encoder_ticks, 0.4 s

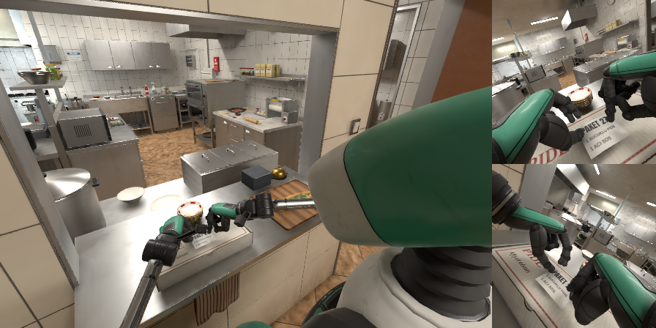R joints 60 41 -74 106 29 -39 60, 538 8 85, 27 37 -89, 85 35 40, 0, tips 21 44 80, 18 47 124, 6 43 75, -10 40 67, -23 39 60. L joints 32 38 -39 106 34 -42 41, 563 73 85, 30 -46 -84, -90 14 -40, 17, tips 15 -31 124, 24 -63 125, 7 -63 126, -10 -40 66, -21 -39 60. Torso joints 427. Base. Camera -13 246 606, 74 -52 -42, -58 -82 0
2735,2511,1203,3250,2374,1605,2729,0,21,44,80,18,47,124,6,43,75,-10,40,67,-23,39,60,2411,2478,1610,3249,2431,1569,2516,17,15,-31,124,24,-63,125,7,-63,126,-10,-40,66,-21,-39,60,427,0,0,2048

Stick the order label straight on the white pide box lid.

2713,2502,1203,3237,2346,1617,2736,0,21,44,80,17,47,125,6,43,75,-10,40,67,-22,39,60,2411,2478,1610,3249,2431,1570,2516,17,15,-31,124,24,-63,125,7,-63,126,-10,-40,66,-21,-39,60,427,0,0,2048
